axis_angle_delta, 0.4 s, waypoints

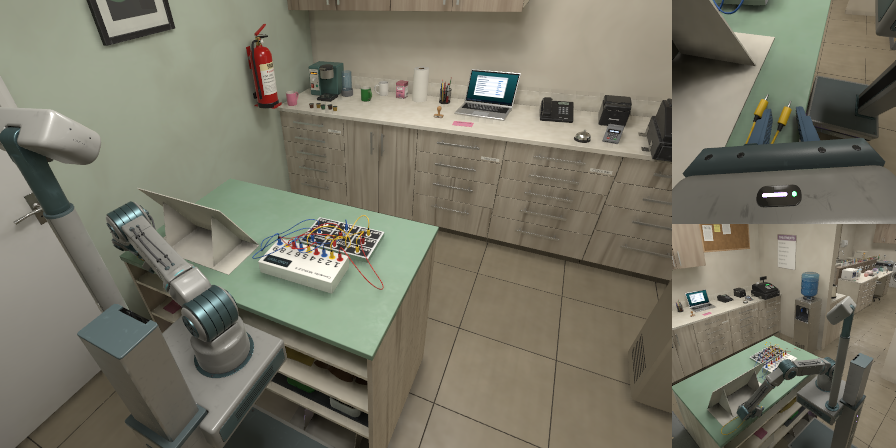R 297 449 15, 26 -72 -64, -94 -34 0, 34. Base. Camera -372 -651 996, 70 42 -58, 47 -88 -6

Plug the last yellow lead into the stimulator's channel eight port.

position: 0.0 0.0 -0.1; rotation: 0.68 0.05 -0.73 0.6; gripper: 0.5
base: 0.0 0.0 0.0
